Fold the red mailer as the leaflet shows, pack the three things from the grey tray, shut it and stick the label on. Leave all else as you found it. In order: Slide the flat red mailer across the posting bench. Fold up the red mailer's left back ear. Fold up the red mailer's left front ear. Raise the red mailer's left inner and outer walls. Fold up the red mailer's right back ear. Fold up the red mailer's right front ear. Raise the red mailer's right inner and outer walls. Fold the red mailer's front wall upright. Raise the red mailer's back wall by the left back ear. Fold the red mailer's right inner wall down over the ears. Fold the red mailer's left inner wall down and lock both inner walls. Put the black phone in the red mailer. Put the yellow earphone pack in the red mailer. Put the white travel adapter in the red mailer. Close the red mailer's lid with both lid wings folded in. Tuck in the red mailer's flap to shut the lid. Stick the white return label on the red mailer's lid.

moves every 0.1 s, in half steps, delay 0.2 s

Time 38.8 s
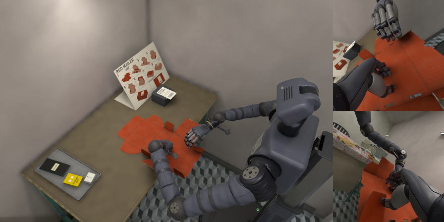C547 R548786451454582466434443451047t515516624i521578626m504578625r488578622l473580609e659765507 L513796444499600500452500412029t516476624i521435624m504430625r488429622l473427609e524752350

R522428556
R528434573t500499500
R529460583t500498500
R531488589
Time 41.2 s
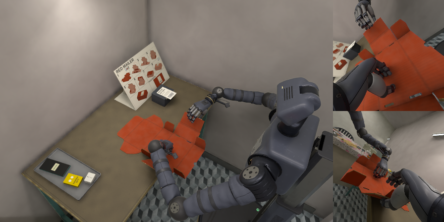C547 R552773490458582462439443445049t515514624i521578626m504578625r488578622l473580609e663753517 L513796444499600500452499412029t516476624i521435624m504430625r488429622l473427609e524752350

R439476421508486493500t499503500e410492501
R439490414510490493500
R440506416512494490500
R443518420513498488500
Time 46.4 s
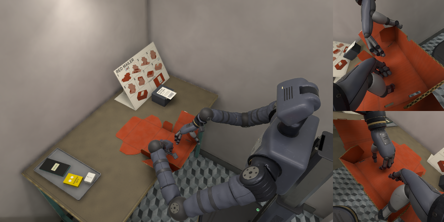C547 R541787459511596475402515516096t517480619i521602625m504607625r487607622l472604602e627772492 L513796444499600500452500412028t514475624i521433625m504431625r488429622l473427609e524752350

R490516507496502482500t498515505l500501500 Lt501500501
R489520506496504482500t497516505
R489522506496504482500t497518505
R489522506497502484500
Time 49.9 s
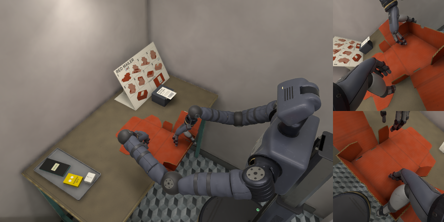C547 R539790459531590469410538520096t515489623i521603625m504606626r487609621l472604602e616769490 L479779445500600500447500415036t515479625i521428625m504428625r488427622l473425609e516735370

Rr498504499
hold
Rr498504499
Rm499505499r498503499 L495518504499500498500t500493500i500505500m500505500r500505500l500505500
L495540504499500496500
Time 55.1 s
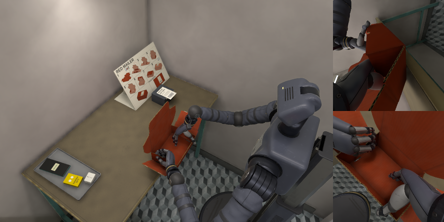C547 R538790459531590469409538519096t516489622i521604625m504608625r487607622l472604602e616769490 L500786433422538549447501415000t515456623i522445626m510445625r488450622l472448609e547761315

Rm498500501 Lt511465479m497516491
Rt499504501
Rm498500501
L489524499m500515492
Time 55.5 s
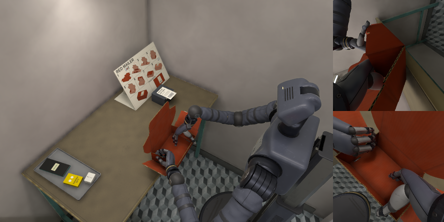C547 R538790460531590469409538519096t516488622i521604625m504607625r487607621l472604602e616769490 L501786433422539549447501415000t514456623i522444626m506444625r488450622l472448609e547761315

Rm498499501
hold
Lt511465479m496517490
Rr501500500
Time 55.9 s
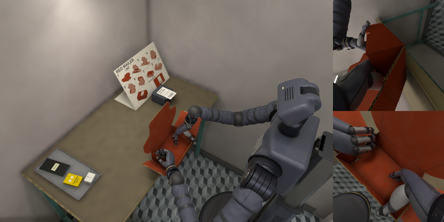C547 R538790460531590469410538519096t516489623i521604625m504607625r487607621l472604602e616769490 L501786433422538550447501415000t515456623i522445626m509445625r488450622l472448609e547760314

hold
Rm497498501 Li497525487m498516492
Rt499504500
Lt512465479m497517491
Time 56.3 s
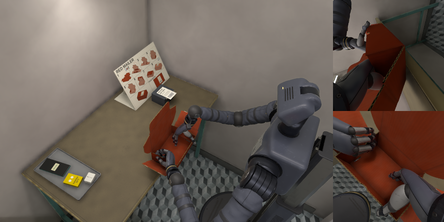C547 R538790460531590469410538519096t516489623i521604625m504607625r488607621l472604602e616769490 L501786433422539550447501415000t515456623i522444626m506445625r488450622l472448609e547760314

Rt499503501 Lm496518489
hold
Rt499503501m497498502 Lm498516491
Rm497498502 Lm501513494
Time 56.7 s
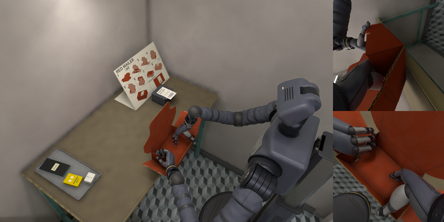C547 R538790459531590469410538519096t515490622i521604625m504607625r488606621l472604602e616769490 L501786433422539550447501415000t515456623i522445626m507445625r488450622l472448609e547760314

Rm497497502r500501501 Lm500514492
R494522508e495488512 L469524514m499516491
R478522517497498490500e485474524 L439522534495496497500i497526486m502513493
R467524527r500501499e479474519 L423526541495494497500t506462476i498523489m504511495
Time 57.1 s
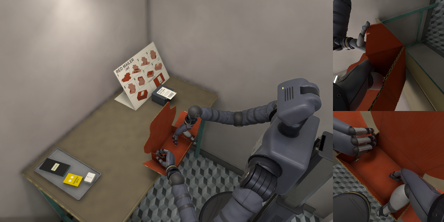C547 R538790459531590469409538519096t515489622i521604625m504607625r488607622l472604602e616769490 L500787434422539550447501415000t515456623i522445625m502445625r488450622l472448609e547760314

R460522534498498492500r499506498 L425528541495494497500
R458522534498496494500m498506499r498509497 L438528530495494497500t506464477m503515492r500503499
R458520532m498508499r497509497 L455524523497494497500t507466479i498524488m503517491
R457520530498498494500t498506501m499509498r497510497 L468522519
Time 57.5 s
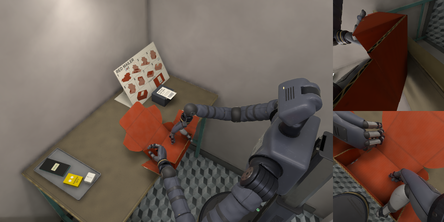C547 R532790464533590470409539517096t516487622i521604625m503599627r490601623l472604602e612763493 L488786441421539547450501414000t514454622i521444626m502441627r487448623l472448609e539760324

R457520530t497506501m499510498r496509498 L477522514497496499500
R466520526499498496500m499510498 L491522505
Rm499509499r496507498 L510524497
Rt500507502m500508499 L513524496t508464478m499516491r501500499
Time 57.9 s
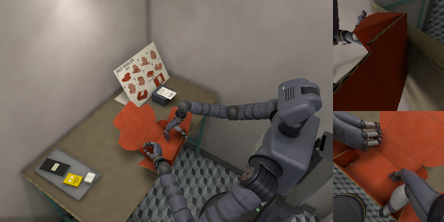C547 R525790469533590470409538516096t514487622i521604625m503604626r489606621l472605602e607759493 L483786444419539543453501412000t514454623i523444626m506442627r487450622l472448609e537761329

Rt501507502
hold
Rm500508499
Rt501507502
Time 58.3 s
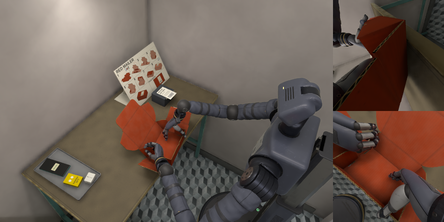C547 R524790470532590471409538515096t513485621i521604625m503605625r487608621l472605602e606759494 L485785443418538544453501412000t514454623i523444626m506443627r488451621l472448609e539762328

Rt502507502r497504499 Lt509464477r500498501
Rm500509499
Lm499517490
Rr497503500
Rm501509498
Rt502507501m501510498 Lt510464477m500516491
hold
Rt502507502m500507499 Lm502515492
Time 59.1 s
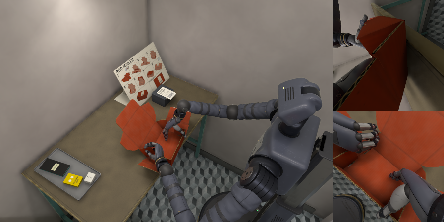C547 R524790470532590471409537515096t514485621i521604625m504607625r487608622l472605602e606759494 L485785443418538544453501412000t514454623i523444626m504443626r488451621l472448609e539762328

Rt502505502r498502499 Lm505513493r500497502
Rm500506499
Lt510464477m502515491
Rt502509502m499506499 Li496524488m501516491
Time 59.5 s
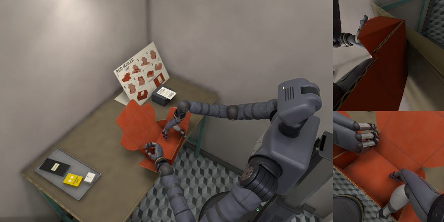C547 R524790470532590471408537515096t515484621i521604625m505608625r487607622l472605602e607759494 L485785443418538544453501412000t515454623i523444626m503442627r488451621l472448609e539762328

Rt501509502
Rt501508502r498502500
Rm499504500
Rt500507502
Rm498504500r499501500
hold
Rt500512504i500494501m499495501r500494500l500496502 L506530498493500492500t511464477
Rt500511503i500488500m499487500r500487500l500491505 L520544485490492482500
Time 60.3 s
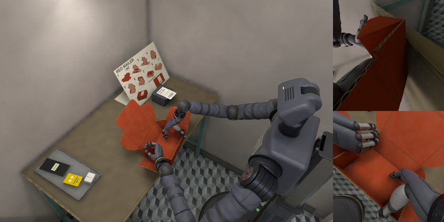C547 R524790470532590471408537515096t515485621i521604625m505608625r487608621l472605602e606759494 L485785443418538544453501412000t515454623i523444626m503442626r488451621l472448609e539762328

Rt500511503i500490500 L532558475485484471500
Rt500512504i500493499m499487501r501488500 L529566474481482466500t506465478i497524488m502515493r500498501
Ri500491499m500488500r501488500l501491503 L515566481482482470500
Ri500489500m500488500r500488500l501489503 L501566489488486483500
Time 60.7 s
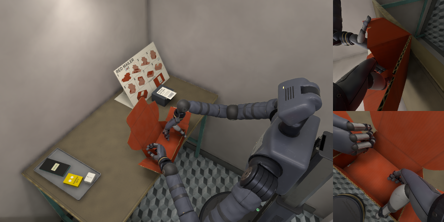C547 R524790470533589470409539515095t516484621i521592626m504596625r487595621l472596606e606759493 L489786440419547536460502408000t515452622i522442626m503442626r488454620l472448609e544766327

R492512501499496498500i500491500m500488500r500495500 L489562493492490496500
R501496497502480499500t499520505i500501500m500502500l500497500 L487560494491494497500
R507480496504466499500e495476525
R506466498504462499500t499517503i500499500m500502500r500498500l500499500e492462534
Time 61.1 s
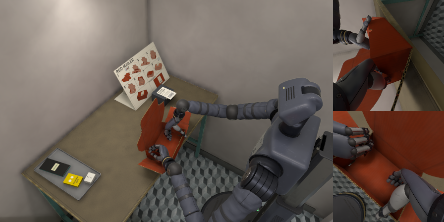C547 R525790470536589471409540512082t516484622i521581626m504582625r487584622l473585610e605758493 L492788439418549531467504406000t514450621i520440627m503440627r488457618l472448609e550771329

R503458503503462503500t500512501r500496500l500497500
R503456510503466510500t500510500i500496500m500496500
R502454514501468516500i500497500l500498500
R503452522498470521500t500506499i500496499m500496499
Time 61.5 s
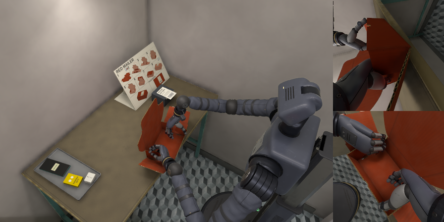C547 R528782470539591484408538488063t516505626i521581626m504585625r488581622l473583609e604752498 L492788439418548530467504406000t514450621i520439627m503440627r488457618l472448609e551771329

R505452528497472524500t499497499i500499500m500496500
R507450534498474526500t499501499i500501500
R509454541498474526500t499503499
R516472556495476525500t500505500
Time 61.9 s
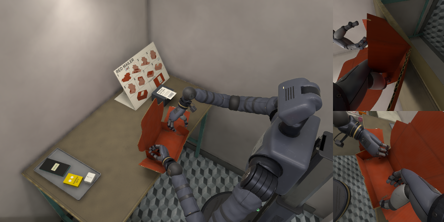C547 R530770475525596491408521468056t515509625i521578625m504580625r488580622l473582609e608750504 L492788439418549530467504406000t514450621i520439627m503440627r488457618l472448609e551771329

R519492567491480524500t501509500i500496500m500497500
R521500571488482523500t500502500i500501500m501500500
R518504570489482525500i500501500
R516508564489480525500m500501500
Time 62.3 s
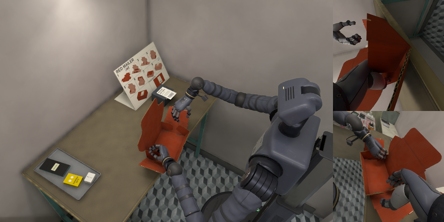C547 R535764487506599490413500452047t515516624i521577625m504578625r488580622l473582609e619750512 L492788439418549530467504406000t514450621i520439627m503440627r488457618l472448609e551771329

R515510560489480525500
R513512559489482525500
R511514555489482525500
R511516553486482523500
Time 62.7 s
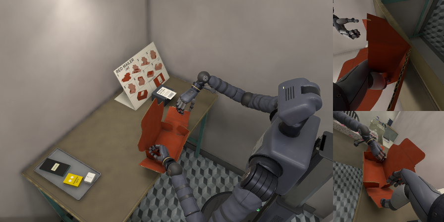C547 R540764500488597481423479440050t515514624i521579625m504579625r488580622l473582609e632753515 L492788439418549530467504406000t514450621i520439627m503440627r488457618l472448609e551771329

R510518549485484524500
R510524545482486523500
R511528541479488521500
R507532536481488521500
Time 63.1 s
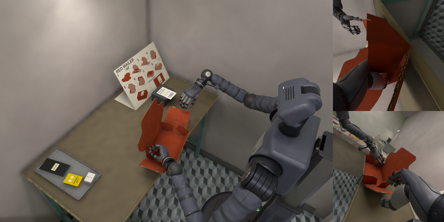C547 R544766511472591468437458435050t515514624i521579625m504579625r488580622l473582609e637755514 L492788439418549530467504406000t514450621i520439627m503440627r488457618l472448609e551771329

R503536530487488517500
R500546525492490507500
R496548520497494499500
R491532511
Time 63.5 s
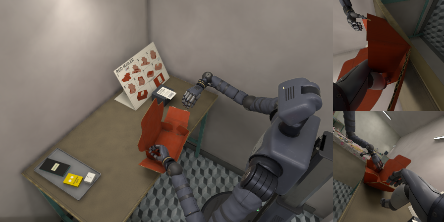C547 R547772517463581454450441436050t515514624i521579625m504579625r488580622l473582609e636758512 L492788439418549530467503406000t514450621i520439627m503440627r488457618l472448609e551771329

R491514505
hold
hold
hold
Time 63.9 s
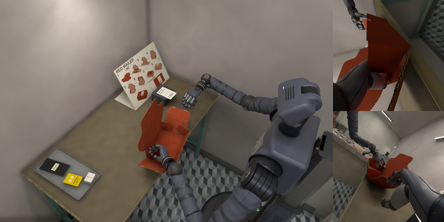C547 R548777519464581453451441436050t515514624i521579625m504579625r488580622l473582609e634757512 L492788439418549530467503406000t514450621i520439627m503440627r488457618l472448609e551771329

hold
R489506504
R486508502
R486508502
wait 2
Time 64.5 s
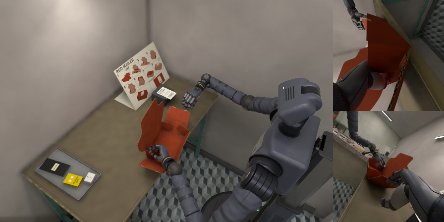C547 R548777519464581453451441436050t515514624i521579625m504579625r488580622l473582609e633757512 L492788439418549530467503406000t514450621i520439627m503440627r488457618l472448609e551771329

hold
R466524505500494500500 L486558494489496491500
R441542506500488500500 L486558494489494491500
R433544500499486498500 L486556496488494489500
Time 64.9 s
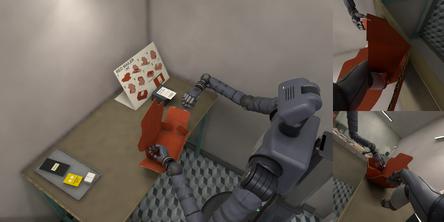C547 R547778520464581453452441435050t515514624i521579625m504579625r488580622l473582609e633757512 L492788439418548530467503406000t514450621i520439627m503440627r488457618l472448609e551771329

R442524489503488497500 L487558498488492489500
R454502473507488496500 L487558498
R460478460506490494500 L488558495
R461460450508492493500
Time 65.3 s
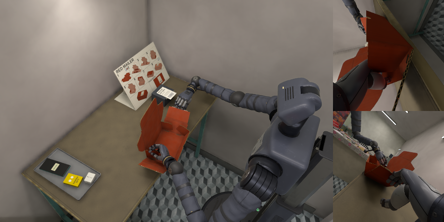C547 R535783517469581451458442430050t515514624i521579625m504579625r488580622l473582609e615748511 L492788439417549527471503405000t514450621i520440627m503440627r488457618l472448609e553773331

R458458442508492493500
R460466439508492493500
R459482437509492495500
R457498436509492495500m500501500
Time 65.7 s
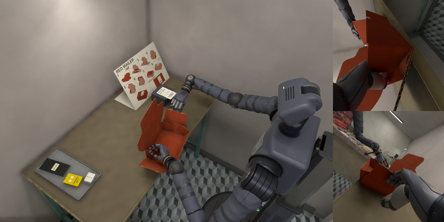C547 R529774505476586454461448424050t515514624i521579625m504579625r488580622l473582609e611748508 L492788439417549527471503404000t514450621i520440627m503440627r488457618l472448609e553774332

R457510436507494496500e477502482
R460516439507494496500
R467534450510496493500
R470550457516500491500 L488558495
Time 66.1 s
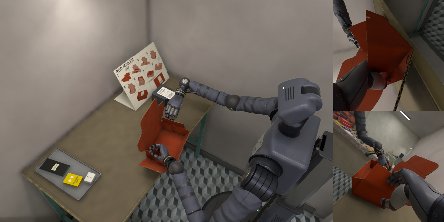C547 R522773491481589459464455418049t515514624i521577625m504579625r488580622l473582609e607749504 L492788439417549527471503404000t514450621i520440627m503440627r488457618l472448609e553774332

R476552472524502490500i500505500
R484550484531500486500
R487550494534500483500i500506501
R488552495532500483500
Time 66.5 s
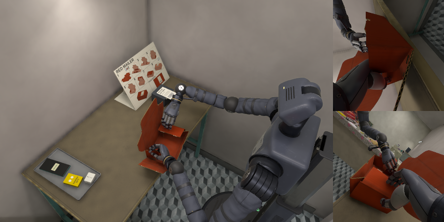C547 R518779483487595472463469412049t515514624i521576624m504579625r488580622l473582609e604750501 L492788439417548527471503404000t514450621i520439627m503440627r488457618l472448609e553774332

R489548499521502487500i500507502 L486558496490498488500
Ri499508502m500502502
Ri499510502m500503502
hold
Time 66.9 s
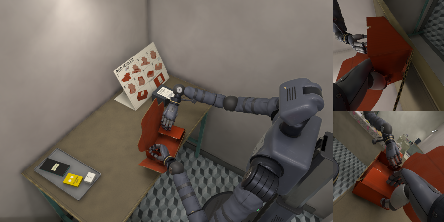C547 R518780483493599487461486409047t515514624i521575624m504578624r488580622l473582609e602747500 L492788439417548527471504404000t514450621i520440627m503440627r488457618l472448609e553774332

R493552504508500493500i499511502m499504502
R492548502t500495500i499517502m499509502r500504500l500504500 L486556496
R492534502t500487500i499527500m499519501r500513500l500508499 L488552495489498491500
R492516502t500480500i499537496m500526501r500517500l500514497 L489546497489500493500
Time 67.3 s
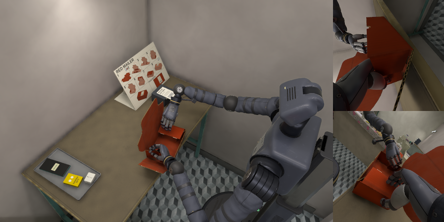C547 R518780483492599487462485409048t515514624i521576624m504578625r488580622l473582609e602748500 L492788439417548527471503404000t514450621i520439627m503440627r488457618l472448609e553774332

R493490504t500479499i500520496m500535501r500521500l500515494 L490542495
R497466505504502494500i501504499m500530496l500512495 L490536495492500494500
R502446508503510497500i501495502m500518496l499507496 L492532494492500496500
R507438508501520497500m501500500r500503499l499506497 L492528496492502496500
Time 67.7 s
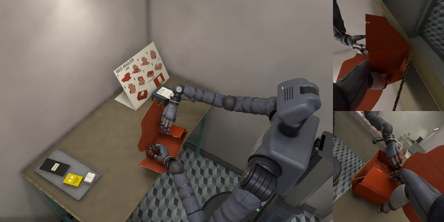C547 R518779483495599489461488409096t515494624i520611622m504604626r488599622l473597606e602747501 L492788439417548527471503404000t514450621i520439627m503440627r489457618l472448609e553774331

R515428508499526498500t500499500m500489503 L494522495493502498500
R521430500499530498500m500487503 L496520495
R520462477500532494500 L497518497
R516494457501534489500e520514504
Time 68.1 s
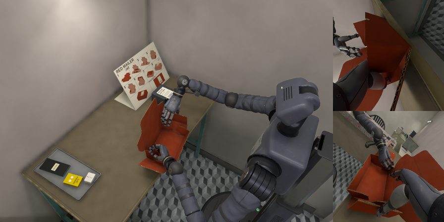C547 R521762484494599491447490416096t515488623i521606624m504612625r487607621l472604602e605746505 L492788439416547528469502405000t515450621i521439627m503440627r489457618l472448609e552773330

R510508453502534487500
R509512457501532485500
R508512460500532485500 L497520497
R507512464500534485500
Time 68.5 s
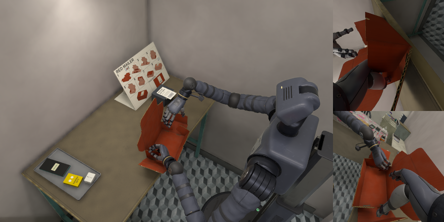C547 R524760477499600494429495430096t515488623i521606624m504607625r487607621l472605602e609748507 L492787439417548528469501405000t515450621i521439627m503440627r489457618l472448609e552772330

R505514469502534487500
R502516474502532487500
R501518477500532485500
R498524480499532484500
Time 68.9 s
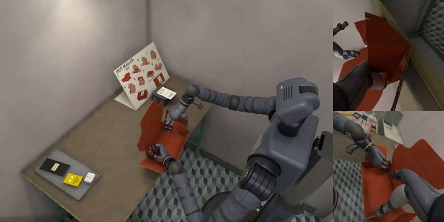C547 R527763468509599493412505453096t515488623i521606624m504607625r487607621l472605602e609750505 L492788439417547528469501405000t515450621i521439627m503440627r489457618l472448609e552772330

R496542482497532484500
R497558484495532485500
R495566491495528485500
R494566500495524485500
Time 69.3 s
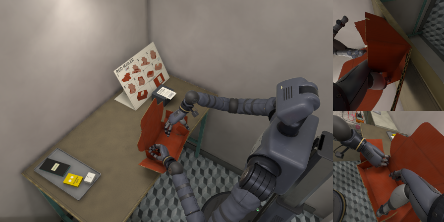C547 R527770463519597488404516476096t515488623i521606624m504607625r487607621l472605602e608753501 L492788439417547528469501405000t515450621i521439627m503440627r489457618l472448609e552772330

R492568502496520482500
R491566505496514480500
R490554507496512482500
R490538507497510484500
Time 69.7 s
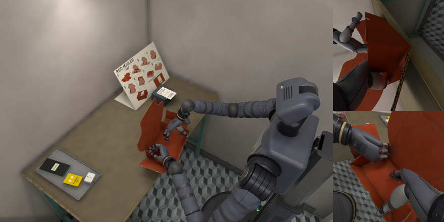C547 R526784463529594481404528493096t515488623i521606624m504607625r487607621l472605602e608758497 L492788439417547528469501405000t515450621i521439627m503440627r489457618l472448609e552772330

R492530507499506490500t498507503
R493522504501502496500t497511504
R493516504501500496500t498512504
R494518506500500494500t499511504r500501500
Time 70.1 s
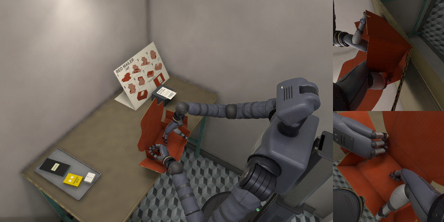C547 R525790464537590477408538498096t516480620i521606624m504605625r488607621l472605602e605757494 L492788439417548528469501405000t515450621i521439627m503440627r489457618l472448609e552772330

R492520507500500494500t500503501r499502500
R492522507499502492500t500498499m498505499r498504500
Rt500496499m498508499r497507499
R500520506m498509499r496510499
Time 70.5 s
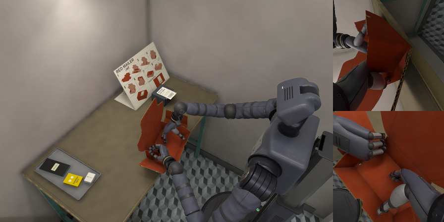C547 R523790464539589477408539498096t515491624i521606624m505601626r490601622l472605602e602756493 L492788439417548528469501405000t515450621i521439627m503440627r489457618l472448609e552772330

Rm498510499r496512498
Rm498511499r495513497
Rm498511498r494514496
Rm497511498r494515496
Rm497511498r494515496
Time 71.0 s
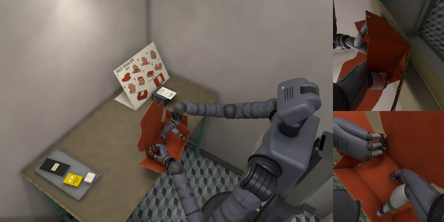C547 R522790464538589477408539499096t515488623i521606624m505603626r489601623l472605602e602755493 L492788439417548528469501405000t515450621i521439627m503440627r489457618l472448609e552772330

Rr495515495
Rm498509499r495515495
Rr495515495
Rr496514495
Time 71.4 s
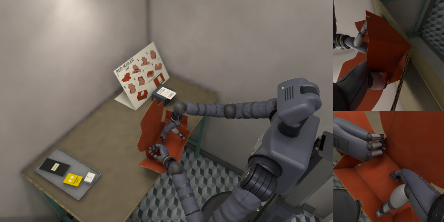C547 R522790464538590477408539499096t515488623i521606624m504607625r487605622l472605602e602755493 L492788439417548528469501405000t515450621i521439627m503440627r489457618l472448609e552772330

hold
R502520506r497512496
R504494507497498499500m498505500r498510496
R507464508497496509500r498508497
